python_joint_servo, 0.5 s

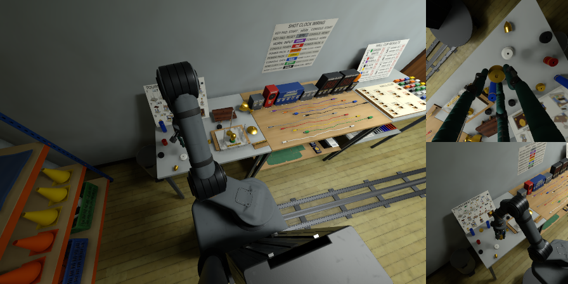R joints -51 46 30 120 -8 34 -2, 479 155 918, 1 1 -100, 4 100 1, 43. Torso joints 791. Base. Head -17 56. Camera 8 148 1613, 53 -16 -83, -29 -96 0
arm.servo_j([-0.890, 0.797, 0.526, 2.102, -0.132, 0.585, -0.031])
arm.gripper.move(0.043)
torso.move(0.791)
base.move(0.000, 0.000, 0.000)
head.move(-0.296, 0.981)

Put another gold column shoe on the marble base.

arm.servo_j([-0.650, 0.831, 0.412, 2.104, -0.182, 0.721, -0.329])
arm.gripper.move(0.040)
